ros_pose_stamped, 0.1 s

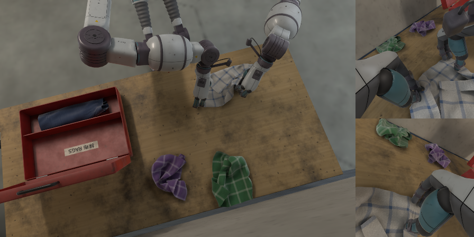R 736 28 823, -3 1 -100, 82 -57 -3, 42, tips 21 27 154, 30 89 154, 6 89 154. L 762 202 864, -14 -21 -97, -81 58 -1, 0, tips 22 -47 154, 31 -63 155, 6 -63 154. Base. Camera 1165 -187 2020, -29 6 -96, 30 95 -4
right_pose: {position: {x: 0.7362, y: 0.0278, z: 0.8233}, orientation: {x: -0.887, y: -0.461, z: 0.009, w: 0.013}}
right_gripper: {position: 0.0418}
right_thumb: {thumb_x: 0.0210, thumb_y: 0.0265, thumb_z: 0.1536}
right_index: {index_x: 0.0299, index_y: 0.0887, index_z: 0.1543}
right_middle: {middle_x: 0.0055, middle_y: 0.0889, middle_z: 0.1542}
left_pose: {position: {x: 0.7623, y: 0.2019, z: 0.8639}, orientation: {x: 0.451, y: -0.883, z: 0.061, w: 0.113}}
left_gripper: {position: 0.0000}
left_thumb: {thumb_x: 0.0216, thumb_y: -0.0465, thumb_z: 0.1544}
left_index: {index_x: 0.0310, index_y: -0.0625, index_z: 0.1549}
left_middle: {middle_x: 0.0060, middle_y: -0.0630, middle_z: 0.1544}
base: {forward: 0.0000, left: 0.0000, turn_left: 0.000}

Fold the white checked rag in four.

right_pose: {position: {x: 0.7353, y: 0.0274, z: 0.8203}, orientation: {x: -0.887, y: -0.461, z: 0.010, w: 0.011}}
right_gripper: {position: 0.0424}
right_index: {index_x: 0.0305, index_y: 0.0896, index_z: 0.1547}
right_middle: {middle_x: 0.0056, middle_y: 0.0893, middle_z: 0.1539}
left_pose: {position: {x: 0.7622, y: 0.2019, z: 0.8635}, orientation: {x: 0.452, y: -0.883, z: 0.061, w: 0.114}}
left_thumb: {thumb_x: 0.0253, thumb_y: -0.0826, thumb_z: 0.1386}
left_index: {index_x: 0.0282, index_y: -0.0402, index_z: 0.1450}
left_middle: {middle_x: 0.0065, middle_y: -0.0537, middle_z: 0.1495}
base: {forward: 0.0000, left: 0.0001, turn_left: 0.000}
